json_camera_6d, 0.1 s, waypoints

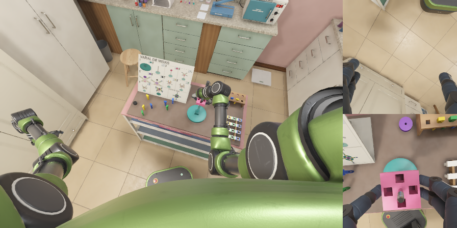R 196 -90 935, 9 21 97, 96 26 -14, 52, tips 0 -34 145, 12 36 147, -12 35 146. L -668 178 838, 0 44 90, 22 88 -43, 126, tips 0 75 145, 12 -74 147, -12 -74 147. Base. Camera 1021, 0 -44 -90
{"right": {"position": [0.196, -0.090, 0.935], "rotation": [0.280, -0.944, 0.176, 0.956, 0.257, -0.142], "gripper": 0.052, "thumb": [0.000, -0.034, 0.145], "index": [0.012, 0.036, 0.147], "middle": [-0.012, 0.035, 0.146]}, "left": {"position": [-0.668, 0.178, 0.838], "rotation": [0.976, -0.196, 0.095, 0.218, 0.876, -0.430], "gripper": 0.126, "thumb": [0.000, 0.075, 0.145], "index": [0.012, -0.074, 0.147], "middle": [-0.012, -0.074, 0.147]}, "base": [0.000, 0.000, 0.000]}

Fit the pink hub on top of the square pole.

{"right": {"position": [0.196, -0.092, 0.932], "rotation": [0.273, -0.946, 0.173, 0.958, 0.251, -0.140], "gripper": 0.055, "thumb": [0.000, -0.036, 0.145], "index": [0.012, 0.038, 0.147], "middle": [-0.012, 0.037, 0.146]}, "left": {"position": [-0.668, 0.178, 0.838], "rotation": [0.976, -0.196, 0.096, 0.218, 0.877, -0.429], "gripper": 0.126, "thumb": [0.000, 0.075, 0.145], "index": [0.012, -0.074, 0.147], "middle": [-0.012, -0.074, 0.147]}, "base": [0.000, 0.000, 0.000]}
